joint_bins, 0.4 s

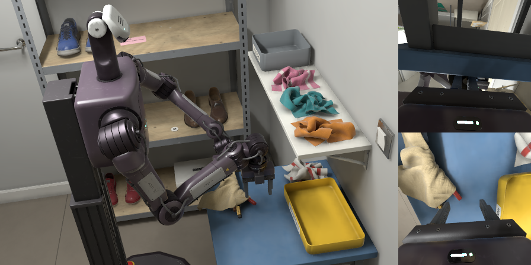R joints 15 1 -24 96 21 -110 96, 493 -99 70, 1 0 -100, 100 -4 1, 72. L joints 33 42 -77 71 -22 62 23, 417 55 30, -2 -100 1, 100 -2 -1, 10. Torso joints 762. Base. Camera 240 -1318 1207, 4 82 -57, 99 -12 -9

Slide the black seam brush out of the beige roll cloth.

97 148 132 168 139 122 137 155 128 128 128 127 128 129 128 18 128 128 128 128
